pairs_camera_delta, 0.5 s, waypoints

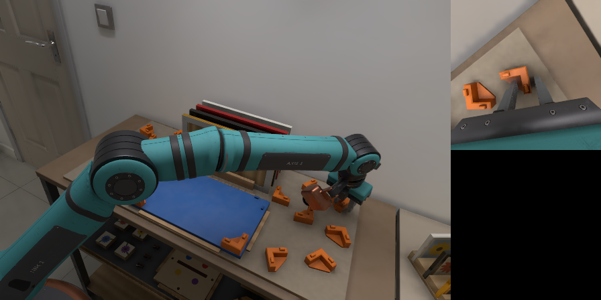R 364 165 874, 15 68 71, 64 48 -59, 35. Camera 645, 8 -82 -57

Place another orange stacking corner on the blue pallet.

position x=+0 y=+4 z=+2 grip=-35
